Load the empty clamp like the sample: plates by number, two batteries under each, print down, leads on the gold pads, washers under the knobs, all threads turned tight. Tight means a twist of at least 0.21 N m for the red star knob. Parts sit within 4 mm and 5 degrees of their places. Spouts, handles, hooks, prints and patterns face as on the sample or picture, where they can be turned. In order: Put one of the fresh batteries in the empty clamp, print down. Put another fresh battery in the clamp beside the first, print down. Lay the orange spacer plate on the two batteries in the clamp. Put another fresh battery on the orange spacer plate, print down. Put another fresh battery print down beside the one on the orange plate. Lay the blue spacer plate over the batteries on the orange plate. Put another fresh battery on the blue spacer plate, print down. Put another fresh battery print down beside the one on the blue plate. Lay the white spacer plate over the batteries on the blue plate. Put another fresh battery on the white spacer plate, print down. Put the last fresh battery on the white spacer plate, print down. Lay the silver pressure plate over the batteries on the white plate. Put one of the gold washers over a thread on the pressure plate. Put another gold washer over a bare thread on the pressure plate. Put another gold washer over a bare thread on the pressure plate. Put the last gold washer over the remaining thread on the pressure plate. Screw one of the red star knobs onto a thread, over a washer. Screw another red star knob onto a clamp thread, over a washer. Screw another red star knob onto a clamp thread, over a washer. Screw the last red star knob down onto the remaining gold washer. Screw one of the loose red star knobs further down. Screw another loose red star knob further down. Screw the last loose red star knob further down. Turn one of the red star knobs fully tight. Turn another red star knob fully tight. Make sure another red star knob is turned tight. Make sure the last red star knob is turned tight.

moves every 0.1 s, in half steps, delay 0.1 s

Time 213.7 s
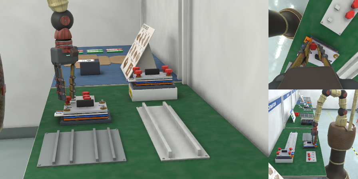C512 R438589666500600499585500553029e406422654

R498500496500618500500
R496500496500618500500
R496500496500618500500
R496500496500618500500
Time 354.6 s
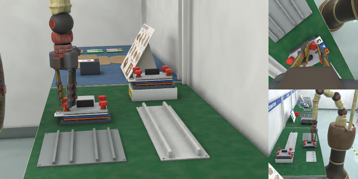C512 R440591645500600502409499542029e426418641

R498498494498600498500
R498498494498596500500
R500498496498570500500
R500498494498538500500
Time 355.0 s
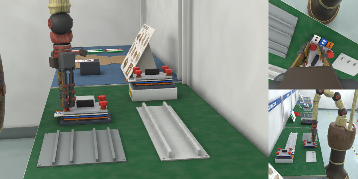C512 R440591645501600501449499586030e426418642

R498498494498516498500
hold
hold
hold
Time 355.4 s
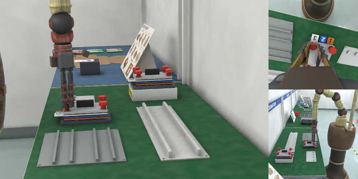C512 R440591646501600501463500593029e427418642

R499498492498540500500
R499498492498580498500
R497498492498600498500
R499498492498596498500
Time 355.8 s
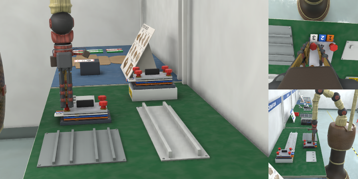C512 R440591646501600500488500599030e427418642

R497498492498570500500
R497498492498538500500
R497498492498516500500
hold
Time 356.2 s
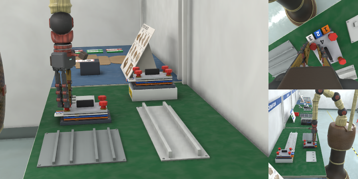C512 R440590646501600500535499594029e427418643

hold
R499498492498502500510
R499498492498502500507
hold
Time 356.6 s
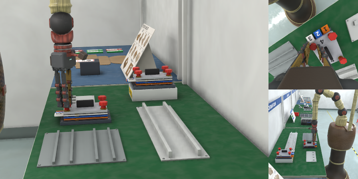C512 R440591646501600500536499593029e427418643

hold
hold
hold
hold
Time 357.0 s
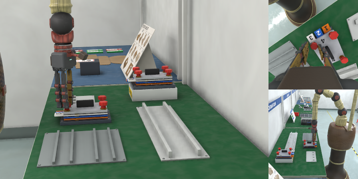C512 R441590645501600500537500593038e427418643

hold
hold
hold
hold
R498498498500500498500
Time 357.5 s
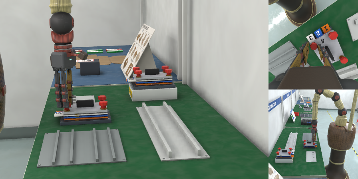C512 R440590645501600499537500593036e427418643

hold
hold
Re510504501
Re510506501
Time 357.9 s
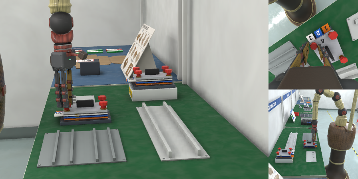C512 R441590645502600499537500593036e426418643

Re512502499
R498498500502496500500e508504499
R498494500502486500500e506500498
R498490498500474498500e504496500
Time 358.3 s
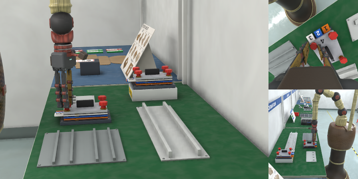C512 R441590645501600500535500594036e427418643

R498484498500468500500
R496482498500466500500e510488501
R498484498500466500500
R502488498500468500500
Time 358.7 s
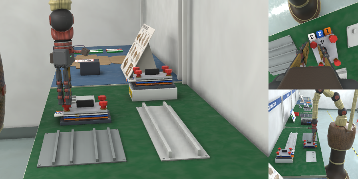C512 R441587645502600500513500599036e426415643

R510494501500474500500
R518498501500480500500
R522498502502482500500
R522500502502484500500
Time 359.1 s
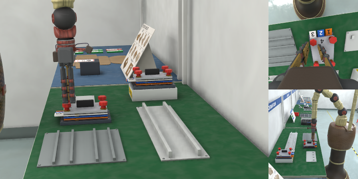C512 R444586646502600500495500600036e429414643

R518500501502488498500
R516500501502492498500
R518498501502492500500
R518500499500492500500e508510497
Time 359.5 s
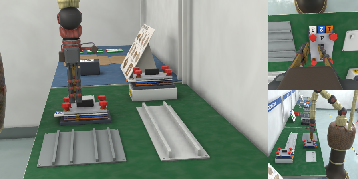C512 R449586646502600502487499599036e432414643

R522498500500492500500e502510500
R518500499500492500500
R526486500498490500500
R540488499498484500500
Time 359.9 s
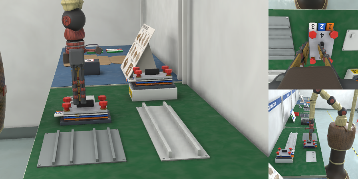C512 R452587647502600502483498599036e434416643

R568496499496474500500
R588498502498468500500
R582498506500468500500
R562498506500468500500
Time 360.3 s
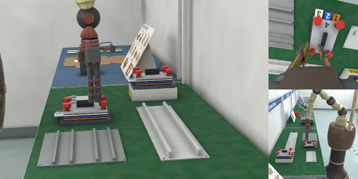C512 R466587648501600500466500594036e435417643

R534498502500466498500
R514500501500466498500
R502504498500466498500
R500508498500468500500
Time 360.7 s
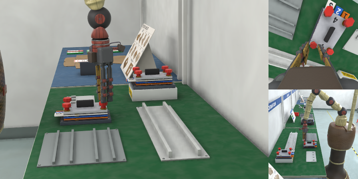C512 R473587648501600500444500583036e437420643

R498512498500468500500
R498510498500468500500
R498508498502466500500
R498504498502472500500
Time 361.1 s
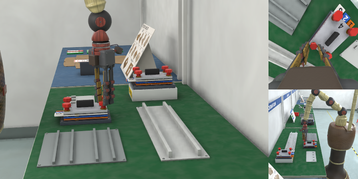C512 R473590648501600500427500568036e438422643

R496500498500484500500
hold
hold
hold
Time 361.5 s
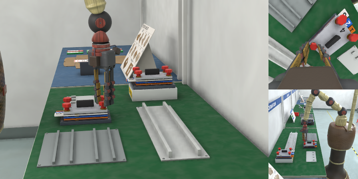C512 R473591648500600501420500560036e439423643

R498496498500454498500
R498496498500408498500
R498496498500386500500
R500498498500384500500
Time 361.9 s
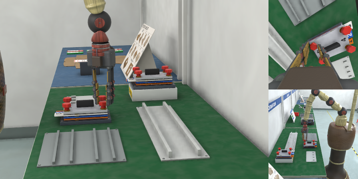C512 R473591649501600501403501523036e439422643

R500498498500384500500
R498496498500384500500
R498496498500384500500
R498496498500390500483
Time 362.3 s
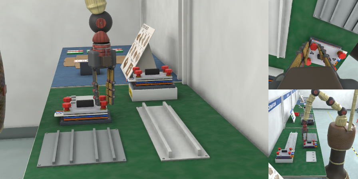C512 R473591649500600501417500444036e439423643

R496498498500430500500
R498496498500476500500
hold
hold
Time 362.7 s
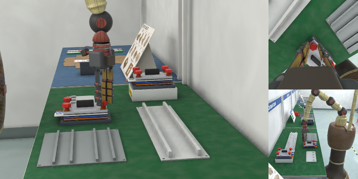C512 R473591648499600501445500416035e439423643

hold
R500498500
hold
hold
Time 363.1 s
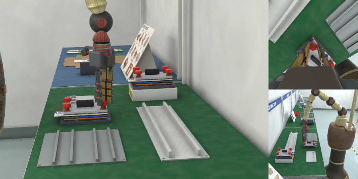C512 R473591648499600500445500416029e439423643

R500498500500538500500
R500498500500578500500
R500498500500598500500
R500498500500596500500
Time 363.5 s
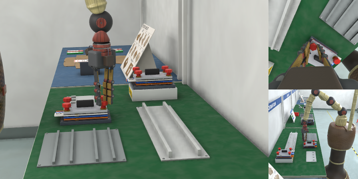C512 R473591648499600501421500439029e439423643

R500498500500568500500
R500498500500538498500
hold
hold
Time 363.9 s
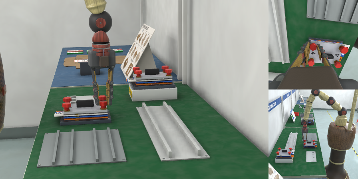C512 R472591648500600501403500474029e439423642

R502498500502504500500
hold
hold
R502498500500502498510
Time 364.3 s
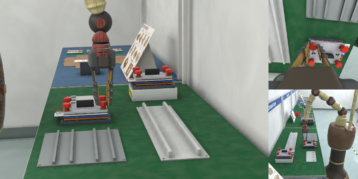C512 R472591648499600501403500475029e439423642

R502498500500502498507
hold
hold
R496496498500500500500
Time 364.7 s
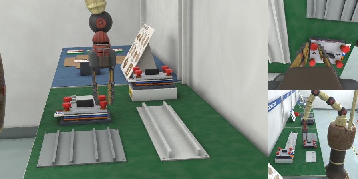C512 R473591649500600501403500476039e439423642

R494492498500490500500
R496488498500482500500
R498484498500476500500
R500480498500476500500
